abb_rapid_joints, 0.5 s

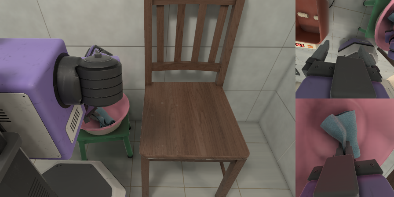R joints 71 -12 33 60 -88 -67 77, 457 -65 289, 29 -38 -88, 53 -70 48, 10. L joints 112 48 34 123 66 59 -125, 380 222 488, 0 0 -100, 0 -100 0, 94. Torso joints 443. Camera -296 -363 1154, 72 2 -69, 2 -100 -1
T_ROB_R: MoveAbsJ [70.7,-11.9,32.8,60.3,-87.6,-67.4,76.9], vmax, fine, tool0;
T_ROB_R: g_MoveTo 10.2;
T_ROB_L: MoveAbsJ [112.5,48.4,34.5,123.2,65.6,58.6,-125.0], vmax, fine, tool0;
T_ROB_L: g_MoveTo 94.0;
Set_torso [442.9];

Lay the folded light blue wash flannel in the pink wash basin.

T_ROB_R: MoveAbsJ [70.8,-11.9,32.8,60.4,-87.6,-67.1,76.9], vmax, fine, tool0;
T_ROB_R: g_MoveTo 50.2;
